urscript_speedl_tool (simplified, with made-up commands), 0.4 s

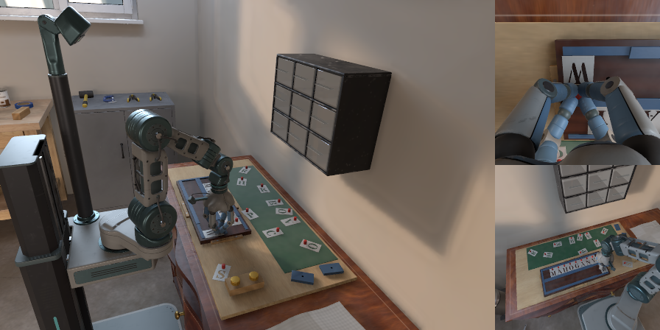R -74 725 979, 0 100 -1, 40 1 92, 6, tips 0 -11 158, 13 0 157, 0 14 157, -12 0 157. Base. Camera 775, 2 43 90, 100 -4 0

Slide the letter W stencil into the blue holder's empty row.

speedl(in_tool([0.056, 0.058, 0.000, 0.00, 0.00, 0.00]), a=5)
rq_move(255)
set_thumb([0.000, 0.000, 0.000])
set_index([0.000, 0.003, 0.003])
set_middle([0.000, 0.000, 0.000])
set_ring([-0.001, 0.003, 0.002])
set_base([0.000, 0.000, 0.000])
